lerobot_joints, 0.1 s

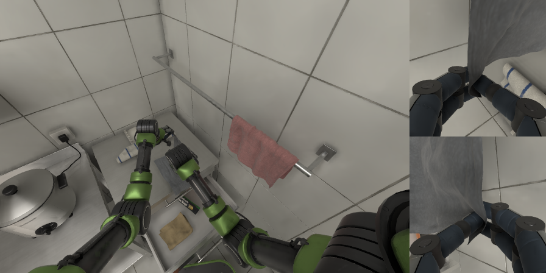R joints -34 16 102 -5 -102 78, 583 -15 453, 64 -41 -66, 34 -61 71, 0, tips 0 -2 145, 12 5 148, -12 4 148. L joints -6 30 77 -2 -87 -38, 774 94 455, 69 -46 -56, -30 53 -80, 0, tips 0 4 146, 12 -5 148, -12 -5 148. Torso joints 723. Base. Head -8 48. Camera 113 -11 1140, 66 -9 -75, -14 -99 0
{"right_j1.pos": -33.6, "right_j2.pos": 15.6, "right_j3.pos": 101.9, "right_j4.pos": -4.7, "right_j5.pos": -101.7, "right_j6.pos": 78.4, "right_grip.pos": 0, "right_thumb_x.pos": 0.0, "right_thumb_y.pos": -2.5, "right_thumb_z.pos": 145.2, "right_index_x.pos": 11.5, "right_index_y.pos": 5.4, "right_index_z.pos": 147.7, "right_middle_x.pos": -11.5, "right_middle_y.pos": 4.3, "right_middle_z.pos": 148.3, "left_j1.pos": -6.4, "left_j2.pos": 30.4, "left_j3.pos": 76.7, "left_j4.pos": -1.6, "left_j5.pos": -87.2, "left_j6.pos": -38.1, "left_grip.pos": 0, "left_thumb_x.pos": 0.0, "left_thumb_y.pos": 3.7, "left_thumb_z.pos": 145.6, "left_index_x.pos": 11.5, "left_index_y.pos": -4.6, "left_index_z.pos": 148.2, "left_middle_x.pos": -11.5, "left_middle_y.pos": -4.7, "left_middle_z.pos": 147.5, "t1.pos": 722.9, "forward.pos": 0.0, "left.pos": 0.0, "turn_left.pos": 0.0, "pan.pos": -8.0, "tilt.pos": 48.0}

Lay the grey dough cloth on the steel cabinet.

{"right_j1.pos": -32.6, "right_j2.pos": 15.6, "right_j3.pos": 101.3, "right_j4.pos": -3.8, "right_j5.pos": -101.5, "right_j6.pos": 78.1, "right_grip.pos": 0, "right_thumb_x.pos": 0.0, "right_thumb_y.pos": 13.7, "right_thumb_z.pos": 135.9, "right_index_x.pos": 11.5, "right_index_y.pos": -10.5, "right_index_z.pos": 139.9, "right_middle_x.pos": -11.5, "right_middle_y.pos": -11.8, "right_middle_z.pos": 139.7, "left_j1.pos": -7.0, "left_j2.pos": 30.9, "left_j3.pos": 75.2, "left_j4.pos": -2.4, "left_j5.pos": -86.6, "left_j6.pos": -37.6, "left_grip.pos": 0, "left_thumb_x.pos": 0.0, "left_thumb_y.pos": -14.4, "left_thumb_z.pos": 135.9, "left_index_x.pos": 11.5, "left_index_y.pos": 12.7, "left_index_z.pos": 139.6, "left_middle_x.pos": -11.5, "left_middle_y.pos": 10.5, "left_middle_z.pos": 140.0, "t1.pos": 722.9, "forward.pos": 0.0, "left.pos": 0.0, "turn_left.pos": 0.0, "pan.pos": -8.1, "tilt.pos": 48.0}
